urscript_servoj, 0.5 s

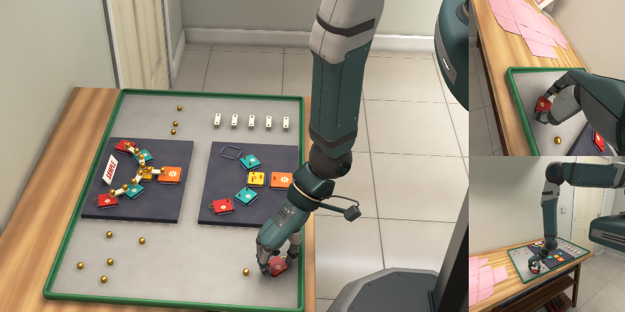R joints -37 71 112 -40 2, 426 298 23, -1 2 -100, 82 58 1, 21, tips 14 20 125, 15 69 126, 7 43 69. Torso joints 875. Base. Camera 429 1045 945, 8 -75 -66, -100 -10 -1
servoj([-0.6477, 1.2337, 1.9461, -0.6918, 0.0420])
rq_move(199)
set_thumb([0.014, 0.020, 0.125])
set_index([0.015, 0.069, 0.126])
set_middle([0.007, 0.043, 0.069])
set_torso([0.875])
set_base([0.000, 0.000, 0.0000])

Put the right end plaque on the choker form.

servoj([-0.6116, 1.2928, 1.9765, -0.8611, 0.5713])
rq_move(239)
set_thumb([0.017, 0.027, 0.124])
set_index([0.015, 0.064, 0.125])
set_base([0.000, 0.000, 0.0001])
